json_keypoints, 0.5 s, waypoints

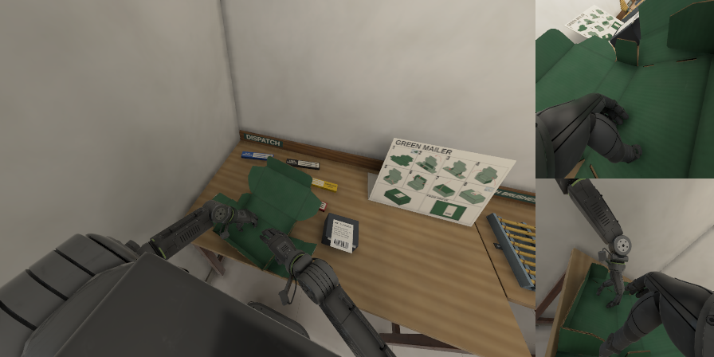R 310 101 146, 18 31 -93, 45 82 36, 81, tips 12 -10 103, 17 87 105, 3 90 105, -11 90 102, -23 86 87. L 396 243 15, -1 -3 -100, -72 69 -1, 44, tips 13 -12 104, 18 -68 105, 3 -67 105, -10 -69 102, -23 -71 92. Base. Head 24 49. Camera 120 29 731, 60 26 -76, 40 -92 0
{"right": {"points": [287.6, 63.7, 257.9, 287.2, 60.2, 127.8, 332.3, 142.3, 164.4], "thumb": [12.3, -10.4, 103.1], "index": [17.3, 87.3, 104.8], "middle": [3.3, 89.6, 105.0], "ring": [-10.6, 90.3, 102.0], "little": [-23.3, 85.5, 87.0]}, "left": {"points": [397.2, 246.5, 134.6, 372.8, 265.4, 14.3, 419.0, 221.5, 15.0], "thumb": [13.2, -11.6, 104.1], "index": [18.0, -68.5, 105.1], "middle": [3.2, -67.4, 104.9], "ring": [-10.2, -68.9, 101.7], "little": [-22.8, -71.2, 91.7]}, "base": [0.0, 0.0, 0.000], "head": [0.411, 0.864]}

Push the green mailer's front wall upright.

{"right": {"points": [235.6, 146.6, 231.4, 243.9, 154.1, 101.8, 310.8, 212.9, 148.5], "thumb": [12.3, -10.5, 103.1], "index": [17.4, 89.0, 104.7], "middle": [3.2, 88.9, 105.1], "ring": [-10.4, 90.3, 102.2], "little": [-23.9, 88.0, 85.3]}, "left": {"points": [394.7, 249.1, 126.3, 365.2, 272.3, 5.8, 421.6, 218.3, 6.9], "thumb": [8.2, -1.6, 104.1], "index": [18.1, -68.5, 105.1], "middle": [4.2, -74.4, 106.9], "ring": [-10.2, -69.1, 101.8]}, "base": [-0.2, 0.0, 0.000]}
